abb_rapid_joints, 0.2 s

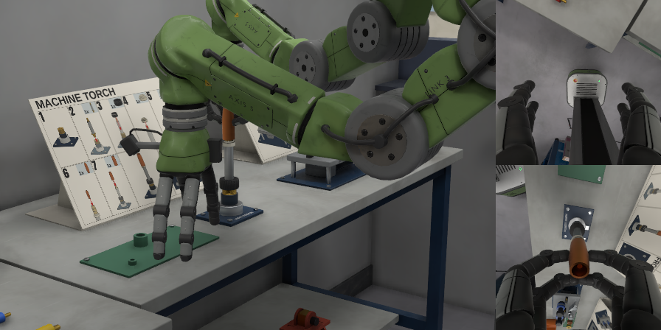R joints 41 21 32 62 120 142 96, 465 -559 1007, 0 -11 -99, 97 -24 3, 20, tips 20 -17 131, 18 19 131, -18 5 129, -18 -5 129. L joints -18 -44 80 76 121 146 -130, 375 101 987, 0 0 -100, 0 -100 0, 126, tips 18 74 147, 18 -74 147, -18 -74 147, -18 74 147. Torso joints 810. Base. Camera 64 1147 1363, 20 -95 -25, -98 -21 -1
T_ROB_R: MoveAbsJ [40.9,20.6,32.1,61.6,119.6,141.8,95.8], vmax, fine, tool0;
T_ROB_R: g_MoveTo 20.3;
T_ROB_R: Set_thumb [19.7,-17.2,130.6];
T_ROB_R: Set_index [18.4,19.1,130.9];
T_ROB_R: Set_middle [-18.4,4.9,129.1];
T_ROB_R: Set_ring [-18.4,-5.1,128.8];
T_ROB_L: MoveAbsJ [-18.1,-43.6,79.8,75.7,121.4,146.0,-130.5], vmax, fine, tool0;
T_ROB_L: g_MoveTo 126.1;
T_ROB_L: Set_thumb [18.4,74.0,146.6];
T_ROB_L: Set_index [18.4,-74.1,146.5];
T_ROB_L: Set_middle [-18.4,-74.1,146.5];
T_ROB_L: Set_ring [-18.4,74.1,146.5];
Set_torso [809.5];
Set_base [0.0,0.0,0.0];

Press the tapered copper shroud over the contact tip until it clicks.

T_ROB_R: MoveAbsJ [40.9,21.3,30.2,61.5,121.0,140.0,97.3], vmax, fine, tool0;
T_ROB_R: g_MoveTo 5.5;
T_ROB_R: Set_thumb [18.6,1.9,117.3];
T_ROB_R: Set_index [20.4,-9.9,112.0];
T_ROB_R: Set_middle [-18.4,-18.9,109.3];
T_ROB_R: Set_ring [-18.4,17.9,110.5];
T_ROB_L: MoveAbsJ [-18.2,-43.3,79.7,75.4,121.4,146.1,-130.4], vmax, fine, tool0;
